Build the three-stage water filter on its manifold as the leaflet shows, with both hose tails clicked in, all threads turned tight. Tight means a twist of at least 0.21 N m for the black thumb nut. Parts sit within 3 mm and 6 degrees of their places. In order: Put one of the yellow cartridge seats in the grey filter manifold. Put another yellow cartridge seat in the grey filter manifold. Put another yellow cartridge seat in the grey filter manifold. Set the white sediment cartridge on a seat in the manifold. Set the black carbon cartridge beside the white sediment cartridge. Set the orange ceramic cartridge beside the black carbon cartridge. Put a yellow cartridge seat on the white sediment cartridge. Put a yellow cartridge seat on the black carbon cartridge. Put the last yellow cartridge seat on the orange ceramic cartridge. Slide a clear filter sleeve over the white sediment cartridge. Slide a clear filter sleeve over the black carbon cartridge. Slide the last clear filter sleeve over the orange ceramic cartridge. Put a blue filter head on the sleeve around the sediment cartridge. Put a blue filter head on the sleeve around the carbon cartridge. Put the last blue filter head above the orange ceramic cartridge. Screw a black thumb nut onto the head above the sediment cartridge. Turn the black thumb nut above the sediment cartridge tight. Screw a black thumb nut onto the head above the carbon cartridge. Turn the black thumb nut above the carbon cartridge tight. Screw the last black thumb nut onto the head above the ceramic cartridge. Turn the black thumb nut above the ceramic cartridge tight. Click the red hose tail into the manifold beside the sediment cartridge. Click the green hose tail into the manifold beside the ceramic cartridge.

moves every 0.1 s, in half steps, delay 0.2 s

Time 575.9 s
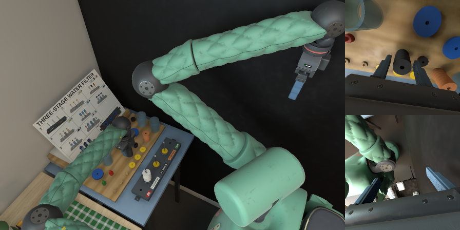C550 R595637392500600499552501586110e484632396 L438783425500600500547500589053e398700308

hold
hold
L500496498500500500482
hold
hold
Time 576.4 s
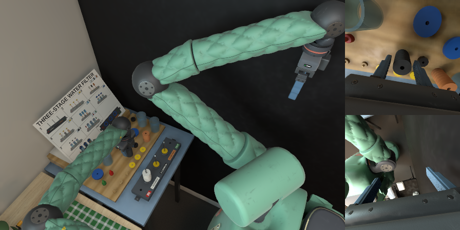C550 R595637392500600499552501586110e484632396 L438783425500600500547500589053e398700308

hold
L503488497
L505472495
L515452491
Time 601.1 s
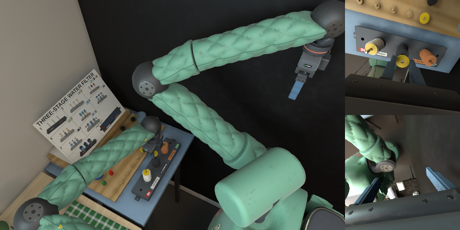C550 R595637392500600499552501586110e484633396 L475760407500600501547499589031e401684307

L502502499
L502510499
L500516498
L501518496
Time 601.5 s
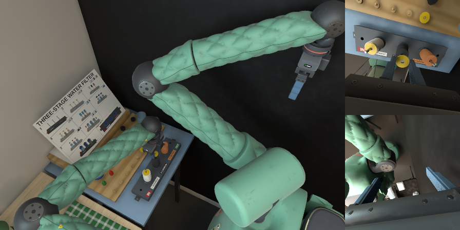C550 R595637392500600499552501586110e484632396 L475761407500600501547499588031e401684308

L501526496
L501532496
L500528498
L500518498
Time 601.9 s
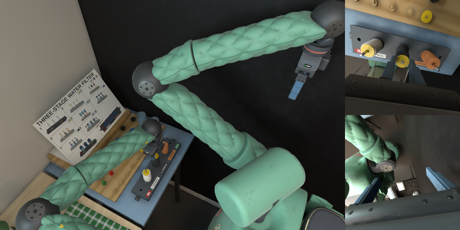C550 R595637392500600499552501586110e484632396 L475767407500600501547500588031e400688308

hold
L503500497
hold
hold
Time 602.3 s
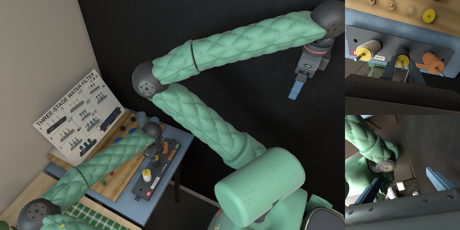C550 R595637392500600499552501586110e484632396 L475770407500600501547500588031e400689309

L500498498500500500511
hold
hold
hold
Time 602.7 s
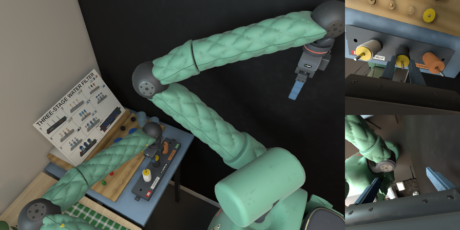C550 R595637392500600499552501586110e484632396 L475770407500600500547500588042e400689309

L500494498
L497482503
L491472510e504486501
L477476527e504494507
L461490546e506506516
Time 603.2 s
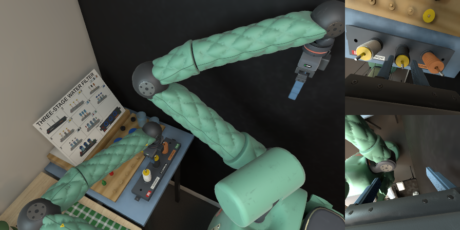C550 R595637392500600499552501586110e484632396 L474768407500600500547500588042e401688309

L449512561e504528524
L443530568
L446546565
L452554558
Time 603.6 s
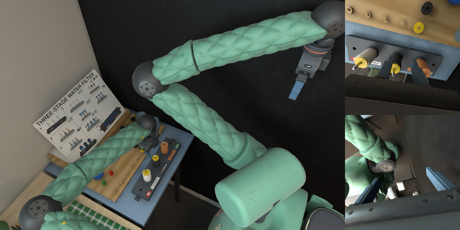C550 R595637392500600499552501586110e483632396 L466768418500600500547500588042e402690313

L462552544
L474548530
L486536515
L495526505
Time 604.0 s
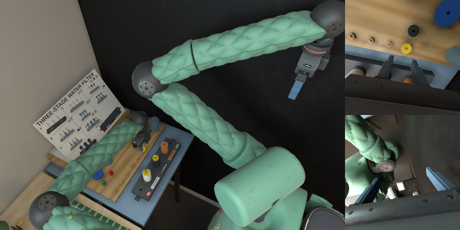C550 R595637392500600499552501586110e484632396 L457779429500600500547500588042e403698318

L498510500
L500502498500500502500
hold
hold
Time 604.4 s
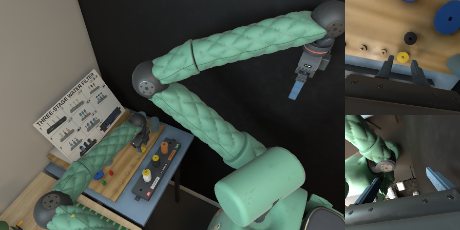C550 R595637392500600499552501586110e484632396 L455784431500600500547500588042e403700319

L500510498
L500522498
L500526498
L500516498
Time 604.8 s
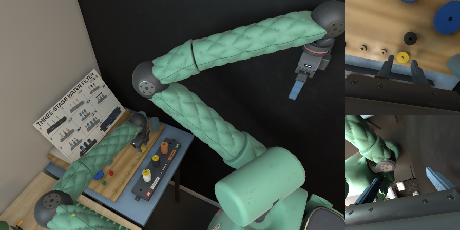C550 R595637392500600499552501586110e484632396 L455785431499600500547500588042e403702320

L502508499
hold
hold
hold
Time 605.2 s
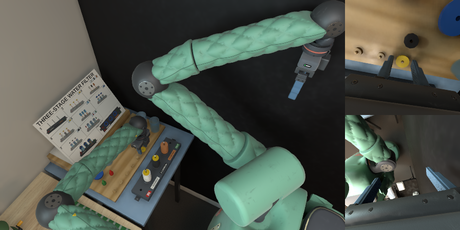C550 R595637392500600499552501586110e484632396 L455789431499600500547500588042e404703320

L501496496500500498486
hold
hold
L500496498
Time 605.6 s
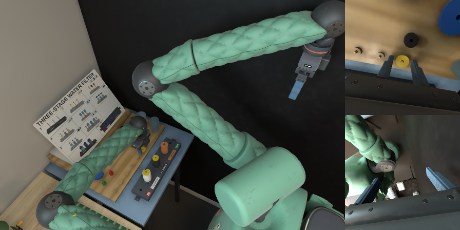C550 R595637392500600499552501586110e484632396 L455789431500600500547500588031e403704320

L500494498
L502478499e502488500
L505460497e502482500
L518436494e504472501
L535422492
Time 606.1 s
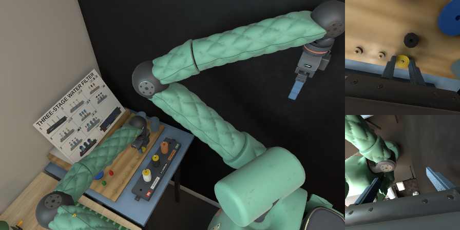C550 R595637392500600499552501586110e484632396 L455787431500600500547500588031e404701320

L554416489
L572414485
L583418484
L586428485
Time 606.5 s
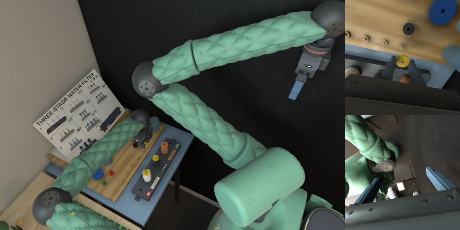C550 R595637392500600499552501586110e484632396 L463772430500600500547500588031e406692321

L580448485
L569470487e517482523
L546492489
L525508492
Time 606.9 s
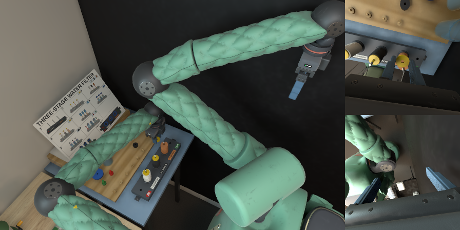C550 R595637392500600499552501586110e484632396 L480759427500600500547500588031e410685326

L510512494
hold
hold
hold
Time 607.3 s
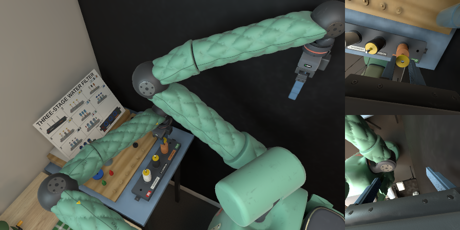C550 R595637392500600499552501586110e483632396 L485760426500600500547500588031e411685327

L503502497
L502510499
L502516499
L500518498
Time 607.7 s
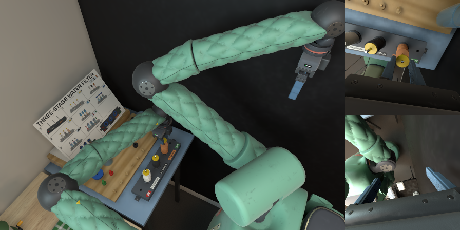C550 R595637392500600499552501586110e484632396 L485761426500600500547500588031e411685327

L501524496
L501530496
L501526496
L500518498
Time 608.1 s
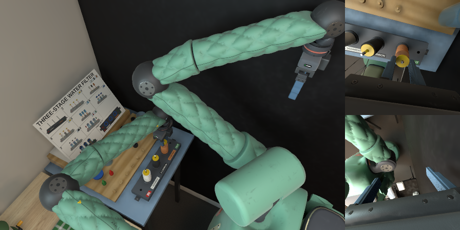C550 R595637392500600499552501586110e483632396 L485766426500600500547500588031e410688328

hold
hold
L501498496
hold
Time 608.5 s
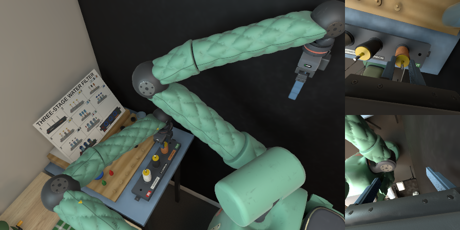C550 R595637392500600499552501586110e484632396 L485770426500600500547500588031e410690329

L501498496502500500539
hold
L500498498500500500500
hold
hold
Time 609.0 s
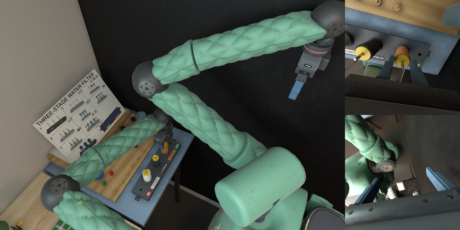C550 R595637392500600499552501586110e483632396 L485770426500600500547500588061e410690328

L501496496
L499494496
L491484496
L479472495
L455468490
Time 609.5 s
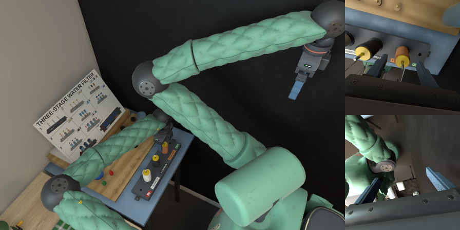C550 R595637392500600499552501586110e483632396 L485770426500600500547500588070e410690328

L433472487
L412480481
L400486480e468506440
L393492481e470508441
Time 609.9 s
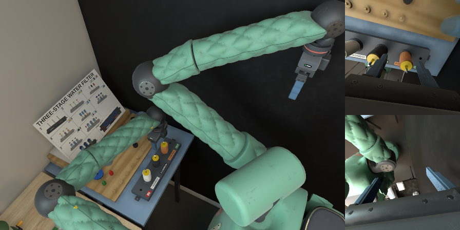C550 R595637392500600499552501586110e483632396 L474764425500600500547500588070e405688319

L389494482e472510441
L391498480
L393500481
L391504480
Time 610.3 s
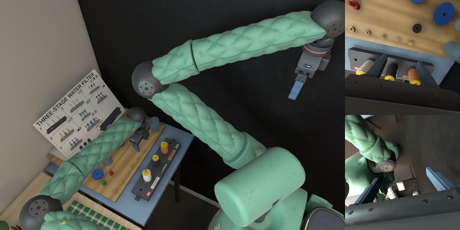C550 R595637392500600499552501586110e484632396 L452763421500600500547500588070e399689307

L391506480
L396506479
L401506483e488516468
L413506486
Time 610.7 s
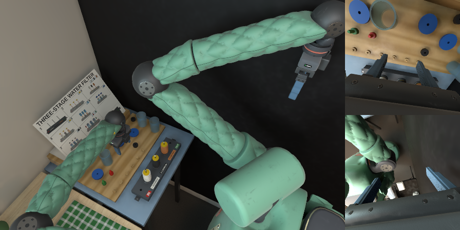C550 R595637392500600499552501586110e484632396 L430765418501600500547500588070e395692296

L431506488
L451504490
L470504494
L486502497
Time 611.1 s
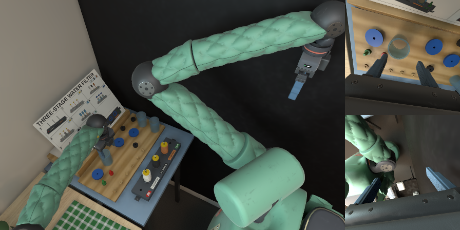C550 R595637392500600500552500586110e484632396 L413767415501600500547500588070e393694291

hold
L502496499
hold
hold
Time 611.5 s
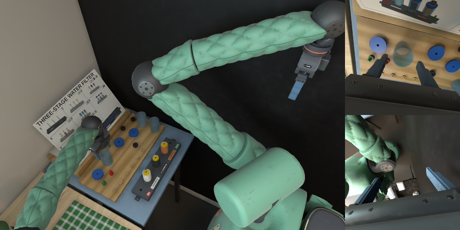C550 R595637392500600499552500586110e484632396 L410767414500600500547500588070e393694290

hold
L502498500
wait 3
L502514499
L502530499
L500544498
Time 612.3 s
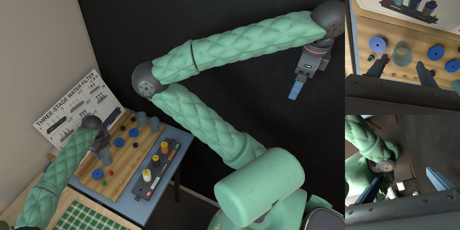C550 R595637392500600499552500586110e484632396 L410767415500600500547500588070e393695290

L500542500
L502532500
L502518499
L502506499
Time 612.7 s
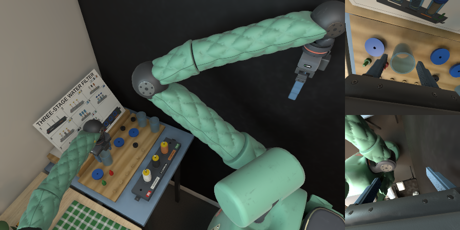C550 R595637392500600499552500586110e484632396 L410776415500600500547500588070e393699291

L502500499
hold
hold
L502498499500500500482
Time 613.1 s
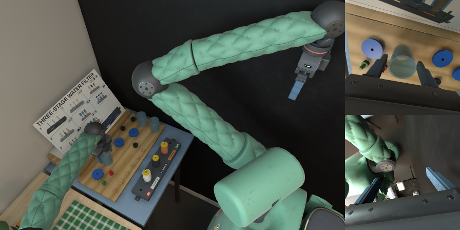C550 R595637392500600500552500586110e484632396 L410778415500600500547500588070e393700291

hold
hold
hold
L502492499
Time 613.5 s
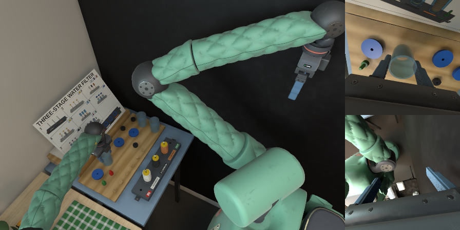C550 R595637392500600499552500586110e484632396 L410778415500600500547500588055e393700291

L505478497
L512460495e503484505
L531442485e503470497
L552432474
L572428463
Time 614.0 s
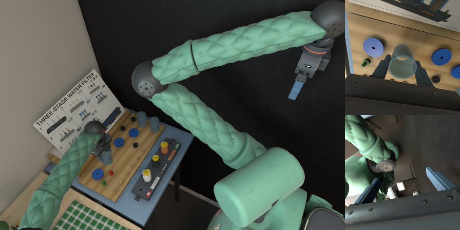C550 R595637392500600499552500586110e484632396 L411774414500600500547500588055e393696290

L585432458
L592438454
L597442453e504462485
L597446451
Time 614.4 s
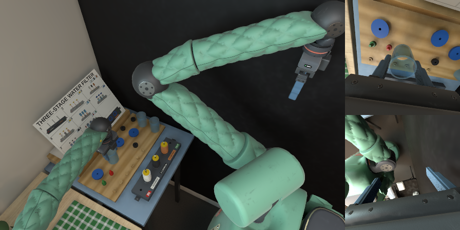C550 R595637392500600500552500586110e484632396 L426760407500600501547500588055e393688285

L599450451
L601456452
L599462451
L590474455e507478504
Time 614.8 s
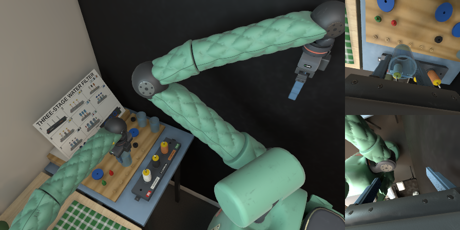C550 R595637392500600499552500586110e484632396 L446750397500600501547500588055e395680283

L575488464
L552500476
L530510487
L512508493
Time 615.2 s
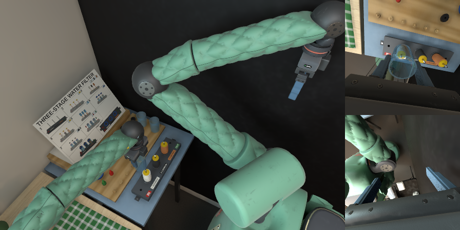C550 R595637392500600499552500586110e484632396 L462746388500600501547500588055e396676283

L505502497
hold
hold
L502504499
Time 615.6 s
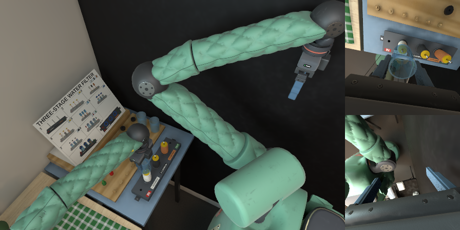C550 R595637392500600499552500586110e483632396 L464748387500600500547500588055e396676284

L502512499
L502516499
L502520499
L502532499
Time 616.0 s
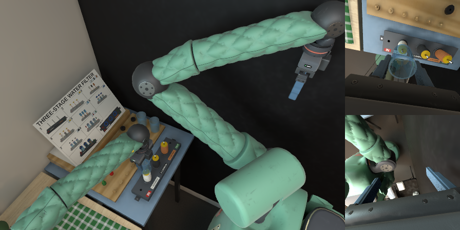C550 R595637392500600500552500586110e484632396 L465749387500600500547500588055e395678284

L502550499
L502570499e493540513
L502582499
L502576499
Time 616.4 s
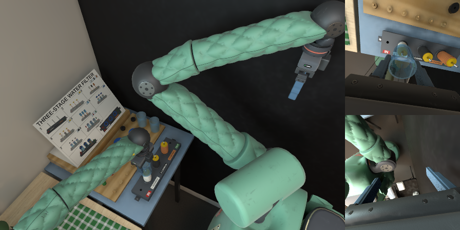C550 R595637392500600499552500586110e484632396 L465758387500600500547500588055e394683286

L502564499
L502540499
L502520499
L502506499
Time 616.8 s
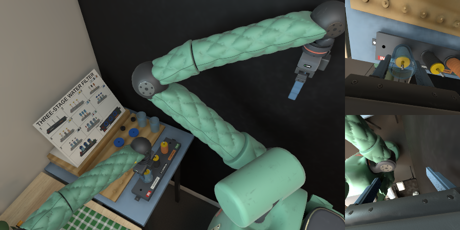C550 R595637392500600499552500586110e484632396 L465773387500600500547500588055e393691288

hold
hold
hold
L502498500500500500515
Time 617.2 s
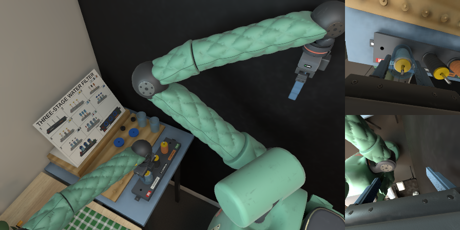C550 R595637392500600499552500586110e484632396 L465775387500600500547500588055e393692288

hold
L502498499
hold
hold
hold
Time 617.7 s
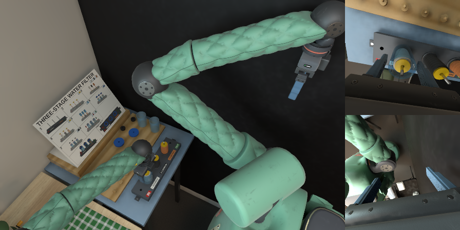C550 R595637392500600499552500586110e484632396 L465775387500600500547500588070e393692288

L500488498
L500468498
L502444499e504472493
L504420499e507456489
L499416518
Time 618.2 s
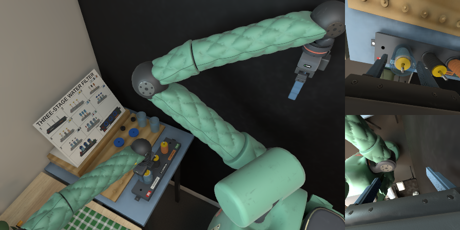C550 R595637392500600499552500586110e484632396 L465769387500600500547500588070e394688287

L494428548
L490452580
L486478604
L485494616
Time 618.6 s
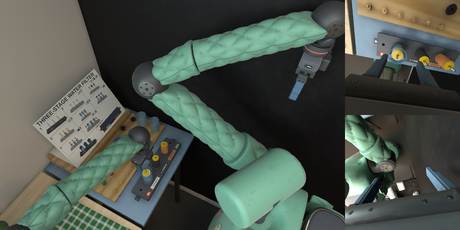C550 R595637391500600500552500586110e484632396 L463755396500600500547500588070e396681292

L486502620e529516594
L487504614501500502500e531516588
L485506616e535518589
L483508613
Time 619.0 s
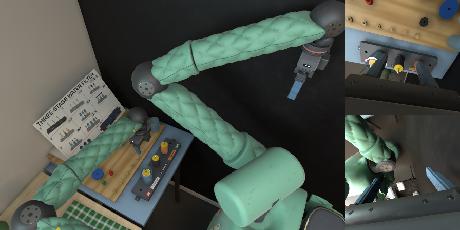C550 R595637392500600499552501586110e484632396 L460755420500600499547500588070e402683310

L483510615
L483512615
L483514613
L483516615
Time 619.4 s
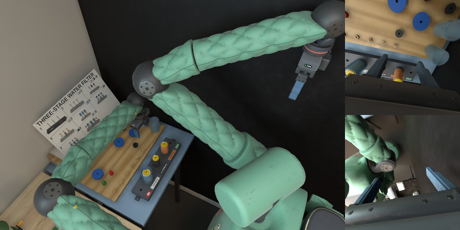C550 R595637392500600499552501586110e484632396 L457758444500600499547501588070e410687328

L484520611
L485520597
L486522585
L490522562
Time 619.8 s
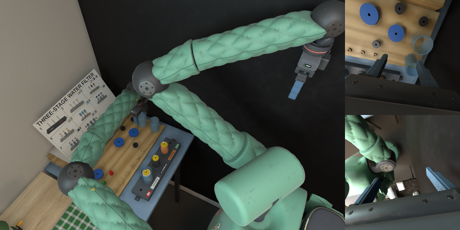C550 R595637392500600499552501586110e484632396 L453762467500600499547501588070e422694345

L494520538
L496512517
hold
hold
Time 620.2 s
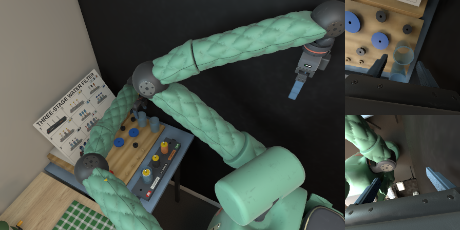C550 R595637392500600499552501586110e483632395 L452767477500600500547500588070e428698353

hold
hold
hold
hold
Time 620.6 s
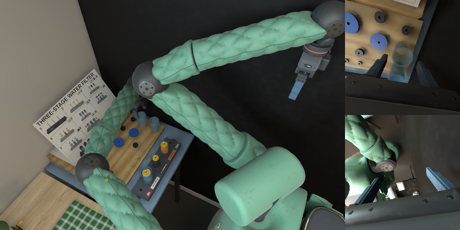C550 R595637392500600499552501586110e484632396 L452767477500600500547500588070e428698353

hold
L499496496
hold
hold
hold
